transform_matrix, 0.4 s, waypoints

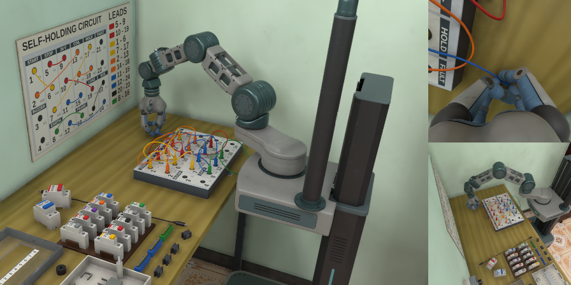R 636 -229 -17, -9 4 -100, 91 -40 -10, 0, tips 0 28 121, 10 0 157, 0 42 158, -11 0 157. Base. Camera -162 1314 870, 29 -83 -47, -93 -36 6
matrix: 0.401 0.912 -0.087 0.636 0.916 -0.399 0.039 -0.229 0.001 -0.096 -0.995 -0.017; gripper: 0.000; thumb: 0.000 0.028 0.121; index: 0.010 0.000 0.157; middle: 0.000 0.042 0.158; ring: -0.011 0.000 0.157
base: 0.000 0.000 0.000

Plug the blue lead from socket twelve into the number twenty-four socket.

matrix: 0.375 0.924 -0.079 0.623 0.927 -0.373 0.032 -0.229 0.000 -0.086 -0.996 0.033; index: -0.002 0.000 0.150; middle: 0.000 0.036 0.158; ring: 0.002 0.000 0.150
